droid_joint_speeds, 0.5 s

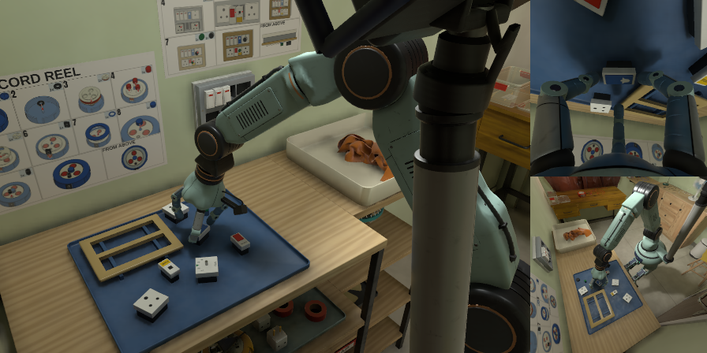R joints -18 20 99 -2 32 -68, 530 182 46, 29 14 -95, 4 99 15, 63, tips 0 -39 147, 34 20 146, -34 20 146. Torso joints 149. Base. Camera -199 530 663, 68 -51 -53, -59 -81 1

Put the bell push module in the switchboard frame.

[0.00, 0.01, 0.00, 0.00, -0.01, 0.00, 0.67, 0.000, 0.024, 0.001, -0.020, -0.011, 0.000, 0.018, -0.013, 0.001, 0.000, 0.000, 0.000, 0.000]
